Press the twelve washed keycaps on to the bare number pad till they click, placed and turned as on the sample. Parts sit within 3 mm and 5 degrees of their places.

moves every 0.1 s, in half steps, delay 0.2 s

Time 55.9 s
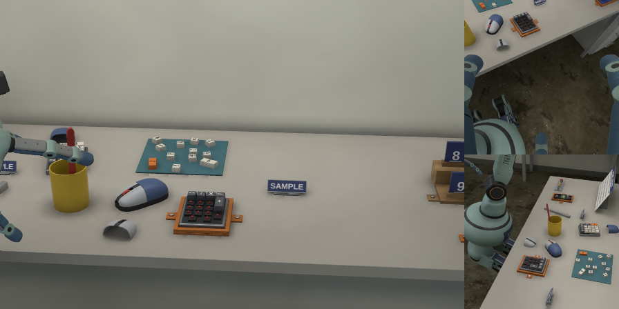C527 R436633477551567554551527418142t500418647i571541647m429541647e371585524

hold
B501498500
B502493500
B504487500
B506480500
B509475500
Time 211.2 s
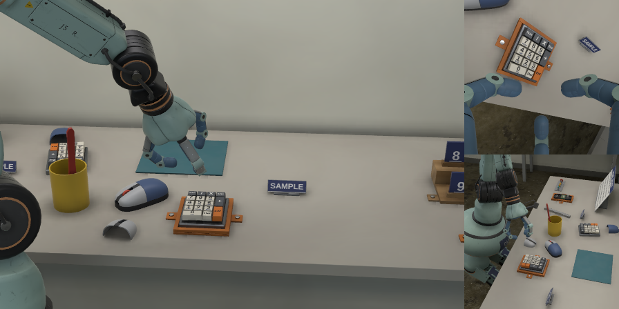C527 R486668559535588532594468487050t500467634i529516634m471516634e398566507

done
